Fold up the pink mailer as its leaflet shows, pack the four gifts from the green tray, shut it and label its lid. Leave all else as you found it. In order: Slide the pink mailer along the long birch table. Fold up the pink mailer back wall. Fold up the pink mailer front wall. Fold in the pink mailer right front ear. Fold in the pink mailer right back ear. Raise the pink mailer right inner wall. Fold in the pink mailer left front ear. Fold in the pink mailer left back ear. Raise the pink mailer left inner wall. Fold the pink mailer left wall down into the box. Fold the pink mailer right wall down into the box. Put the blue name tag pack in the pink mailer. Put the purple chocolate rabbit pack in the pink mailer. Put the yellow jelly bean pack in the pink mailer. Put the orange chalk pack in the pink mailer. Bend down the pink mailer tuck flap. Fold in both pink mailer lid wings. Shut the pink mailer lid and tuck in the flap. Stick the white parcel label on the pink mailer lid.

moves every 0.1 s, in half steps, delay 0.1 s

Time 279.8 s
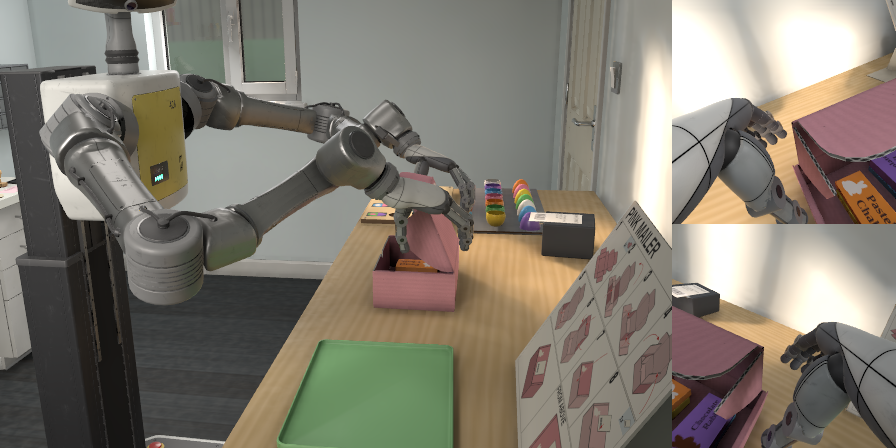C516 R541589533519593531598485486086t510500633i525602636m506602635r489603631e439570466 L555594598498594465404507526090t510502634i524396636m506396635r489395631e495560704

R513380498499500502500 L541500500511510550500
R515370527498500515500 L541510500503522548500
R513388558497500530500 L531526499493536537500
R509432602494500552500 L518540501482548520500
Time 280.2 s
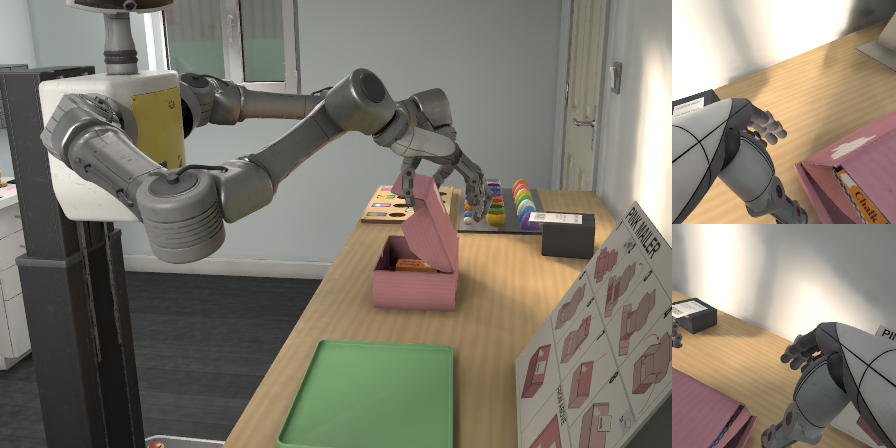C516 R543569535513594530599491486086t510500633i525602636m506602635r489603631e446559467 L561596598467590471409478536090t510502634i524396636m506396635r489395631e500552696

R503478635491498568500 L504548500475552507500
R500504650489498576500 L494556494476546502500
R497508646489498572500 L487558483481534501500
R497516630491500557500 L482550476491518500500
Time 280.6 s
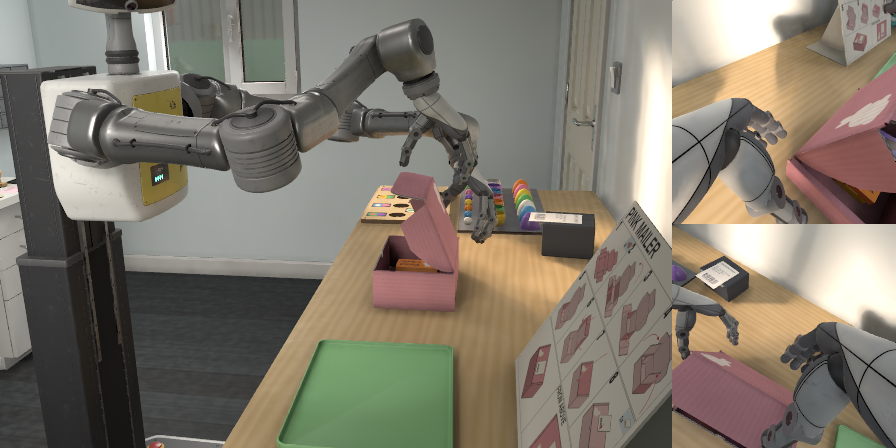C516 R542564565462589524589542485086t510500633i525602636m506602635r489603631e476538499 L561607596450582471430482569090t510502634i524396636m506396635r489395631e502561687

R499522610494500538500e552466631 L479536476
R505524581498500520500e529470590 L486518485
R506520554500500504500e515486555
R504514525e505498524
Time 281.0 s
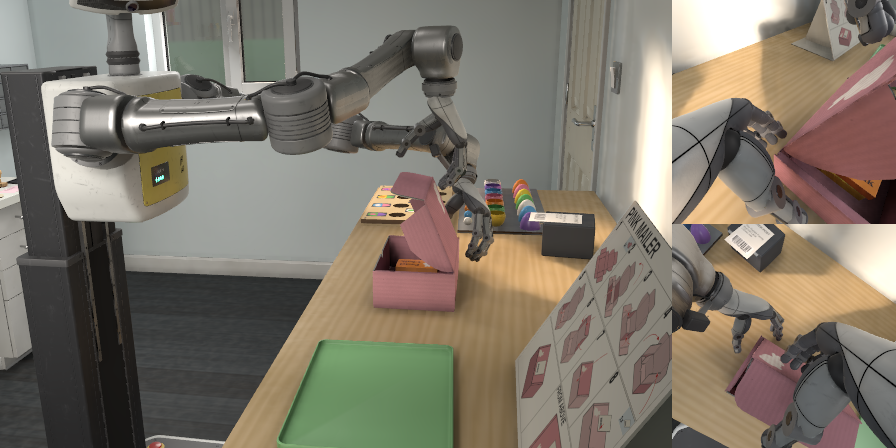C516 R542568582445581521580558484086t510500633i525602636m506602635r489603631e482533517 L559613594450582472432483571090t510502634i524396636m506396635r489395631e501565686

hold
L497498498
R497498498
hold
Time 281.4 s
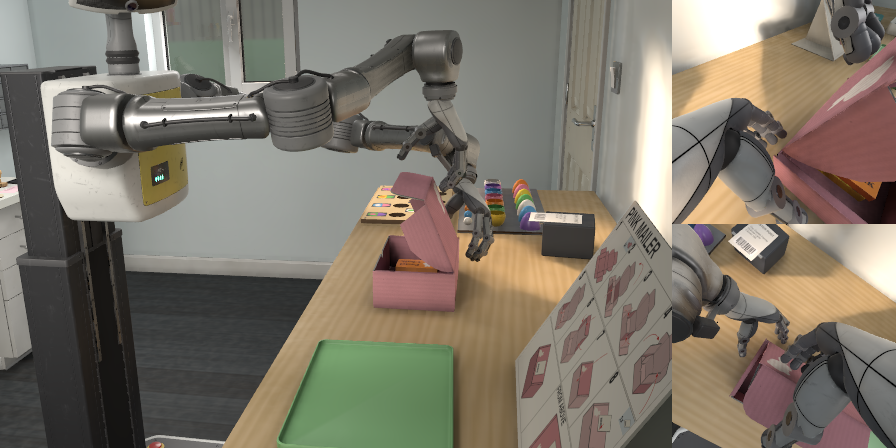C516 R543570585446581521580557484086t510500633i525602636m506602635r489603631e483532520 L559613593450582472432483571090t510502634i524396636m506396635r489395631e501565686

hold
hold
R498498496 L497496498
hold
hold
